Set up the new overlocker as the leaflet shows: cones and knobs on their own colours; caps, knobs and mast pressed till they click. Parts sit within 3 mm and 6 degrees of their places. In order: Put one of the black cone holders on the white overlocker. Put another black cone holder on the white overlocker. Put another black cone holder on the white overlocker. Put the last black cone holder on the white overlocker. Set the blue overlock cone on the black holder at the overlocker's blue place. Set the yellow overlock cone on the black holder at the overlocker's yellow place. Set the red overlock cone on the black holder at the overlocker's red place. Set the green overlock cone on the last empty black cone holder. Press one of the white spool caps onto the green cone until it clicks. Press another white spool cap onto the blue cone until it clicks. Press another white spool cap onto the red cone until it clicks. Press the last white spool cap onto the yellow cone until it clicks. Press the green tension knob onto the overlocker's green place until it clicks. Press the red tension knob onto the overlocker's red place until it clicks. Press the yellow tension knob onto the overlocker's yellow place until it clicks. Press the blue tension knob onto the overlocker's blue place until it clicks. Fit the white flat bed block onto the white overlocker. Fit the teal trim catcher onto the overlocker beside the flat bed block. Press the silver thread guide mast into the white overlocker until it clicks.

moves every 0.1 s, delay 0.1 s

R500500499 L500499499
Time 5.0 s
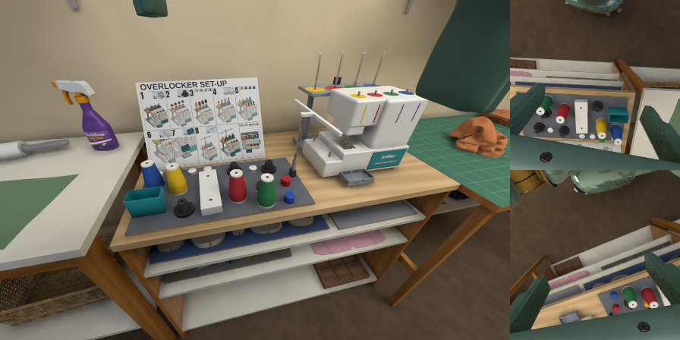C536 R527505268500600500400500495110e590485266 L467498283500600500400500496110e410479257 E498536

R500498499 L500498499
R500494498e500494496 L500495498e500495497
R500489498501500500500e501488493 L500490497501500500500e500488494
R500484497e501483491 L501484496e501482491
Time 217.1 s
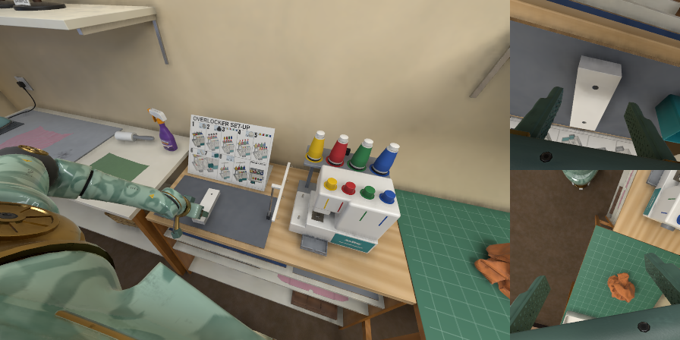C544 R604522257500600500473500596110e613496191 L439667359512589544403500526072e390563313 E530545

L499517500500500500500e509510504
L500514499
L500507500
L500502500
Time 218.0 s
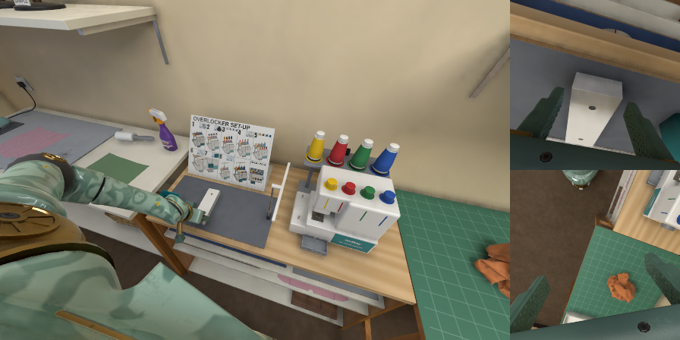C544 R604522257500600500473500596110e613496191 L439674360512589544403500526056e393568314 E530545

L499499499500500500490
L500491500500500500490
L501475500500500500490
L504461500
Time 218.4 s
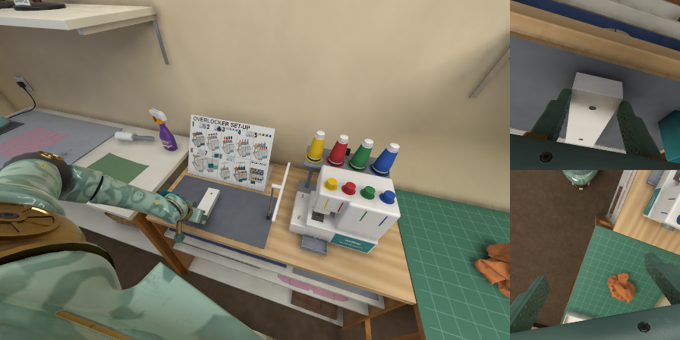C544 R604522257500600500473500596110e613496191 L439671359512589544403500526054e393567314 E530545

L508452499
L514448498
L520449497
L525451497500501500500
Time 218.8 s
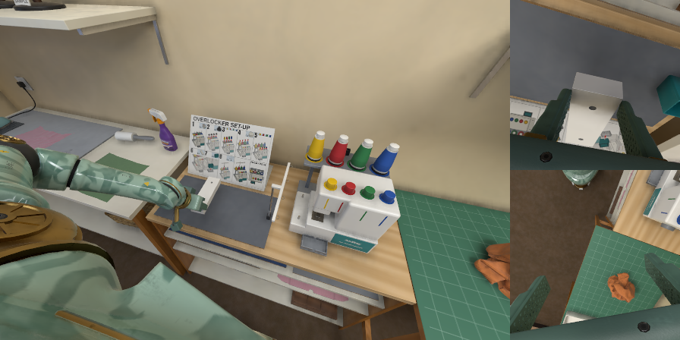C544 R604522257501600500473500596110e613496192 L443650359512589544403500525054e386556312 E530545

L528452496
L531454495500501500500
L534457495
L539461495501501500500
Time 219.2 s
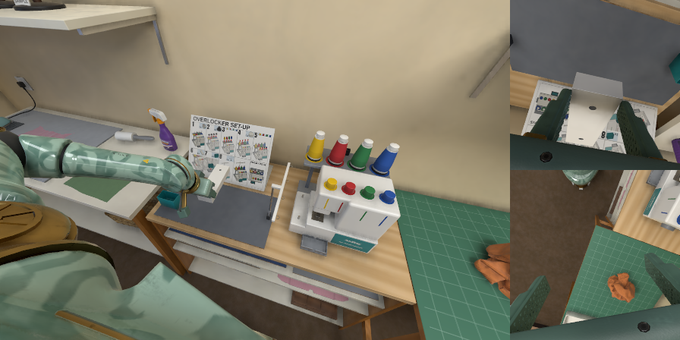C544 R604522257501600500473500596110e613496192 L456630356512589543404500527054e385551312 E530545

L544466494e524505523
L547471493500502500500
L550475492
L552480491
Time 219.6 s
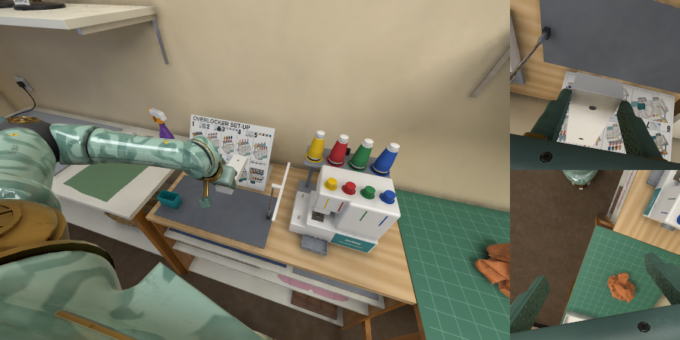C544 R604522257501600500473500596110e613496191 L475615353513589543404500529054e395553321 E530545

L553485491
L553488492501501499500
L553491491
L554493491
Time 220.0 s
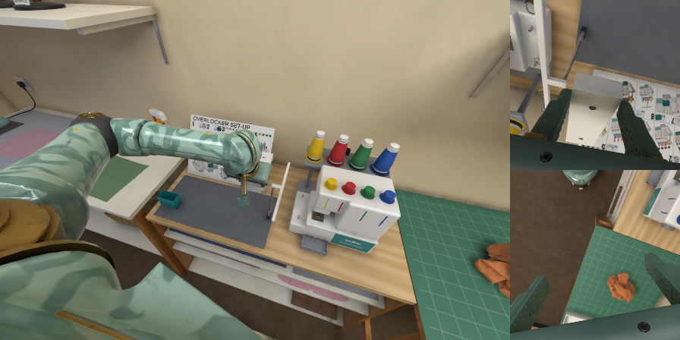C544 R604522257501600500473500596110e613496191 L498609349513589543404500529054e416557333 E530545

L554493491501501500500
L552496491
L548500491500502499500
L540507493
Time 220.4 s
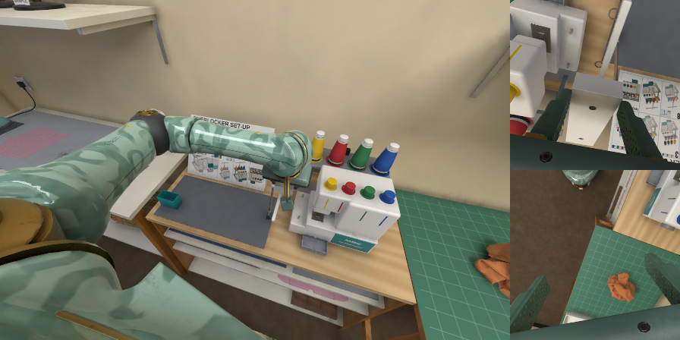C544 R604522257501600500473500596110e613496191 L522608345513589543405499530054e441558338 E530545

L529515495
L518522497
L508527499
L503530500
